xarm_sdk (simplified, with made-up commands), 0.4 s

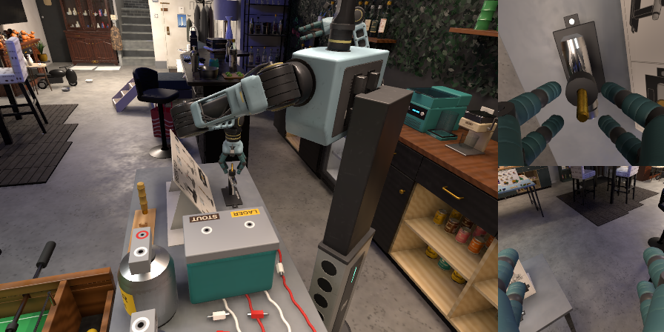R 433 -399 638, 83 44 -35, 45 -89 -7, 112, tips 19 -66 131, 19 66 131, -19 66 131, -19 -66 131. L 401 63 136, -1 0 -100, 72 69 0, 36, tips 19 26 131, 19 -26 131, -19 -25 131, -19 26 131. Base. Camera -352 790 735, 59 -65 -49, -72 -69 4
right.set_servo_cartesian([433.3, -399.2, 638.0, -168.9, -68.9, 16.2])
right.set_gripper_position(850)
right.move_thumb(18.6, -65.8, 131.2)
right.move_index(18.6, 65.7, 131.2)
right.move_middle(-18.6, 65.7, 131.2)
right.move_ring(-18.6, -65.7, 131.2)
left.set_servo_cartesian([400.7, 63.1, 135.6, -179.9, -0.4, 133.8])
left.set_gripper_position(274)
left.move_thumb(18.6, 26.1, 131.1)
left.move_index(18.6, -26.0, 131.4)
left.move_middle(-18.6, -25.2, 131.0)
left.move_ring(-18.6, 25.7, 131.0)
base.move(0.0, 0.0, 0.0)

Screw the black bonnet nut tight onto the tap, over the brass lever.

right.set_servo_cartesian([433.1, -399.2, 638.0, -169.0, -69.0, 16.3])
left.set_servo_cartesian([405.8, 82.6, 135.5, -180.0, -0.1, 196.2])
left.set_gripper_position(270)
left.move_thumb(18.6, 25.9, 131.0)
left.move_index(18.6, -25.7, 131.4)
left.move_middle(-18.6, -25.1, 130.9)
left.move_ring(-18.6, 26.1, 130.9)
base.move(0.0, -0.1, 0.0)
